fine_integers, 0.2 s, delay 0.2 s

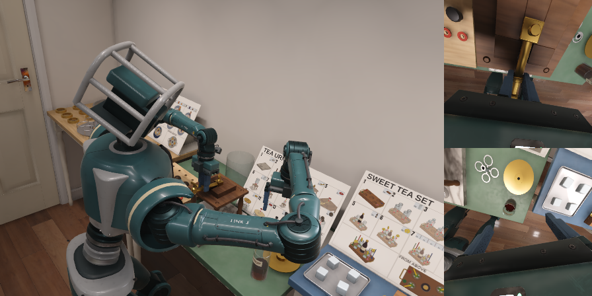R 439 -233 285, 0 1 -100, 67 -74 0, 110. L 346 116 186, -7 -11 -99, 21 -97 9, 19. Base. Camera -192 -808 907, 49 74 -45, 85 -52 7
43887,-23306,28531,-29283,-11286,-88,11000,34563,11558,18617,30243,3132,-1196,1939,0,0,0

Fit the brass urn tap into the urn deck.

43912,-23291,28543,-29281,-11287,-88,11000,34320,11252,16454,31215,3248,35,0,3,2,0
